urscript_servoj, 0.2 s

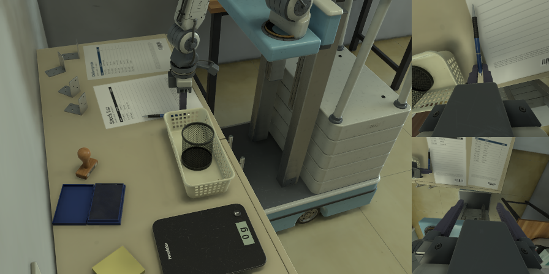R joints -23 -1 104 0 77 23, 575 -61 1172, 0 0 -100, 0 -100 0, 80. L joints 13 38 125 0 17 -27, 618 264 842, 0 0 -100, -23 -97 0, 11. Torso joints 716. Camera 922 1167 1638, -28 -67 -68, -94 35 5
servoj([-0.3990, -0.0240, 1.8201, -0.0001, 1.3455, 0.3983]) # right
rq_move(0) # right
servoj([0.2280, 0.6595, 2.1896, -0.0003, 0.2940, -0.4627]) # left
rq_move(221) # left
set_torso([0.716])

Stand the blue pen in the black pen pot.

servoj([0.1961, 0.5608, 2.1056, -0.1178, 0.5621, -0.3643]) # left
rq_move(255) # left
